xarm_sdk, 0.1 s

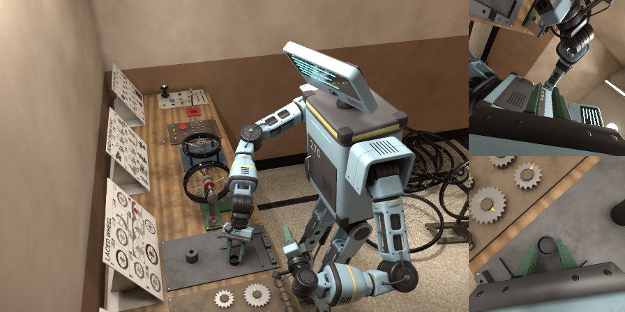R 488 172 25, 24 41 -88, 86 -51 0, 37. L 315 249 192, -11 -99 5, 42 0 91, 21. Base. Camera 711 1093 1166, -20 -79 -58, -97 25 -1
right.set_servo_cartesian([487.8, 172.2, 25.0, 179.8, -28.4, 59.4])
right.set_gripper_position(285)
left.set_servo_cartesian([315.4, 248.6, 191.7, 87.2, 24.5, -7.4])
left.set_gripper_position(160)
base.move(0.0, 0.0, 0.0)

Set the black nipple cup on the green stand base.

right.set_servo_cartesian([487.4, 171.9, 30.5, 179.8, -28.4, 59.4])
right.set_gripper_position(0)
left.set_servo_cartesian([315.6, 248.5, 192.0, 87.2, 24.5, -7.4])
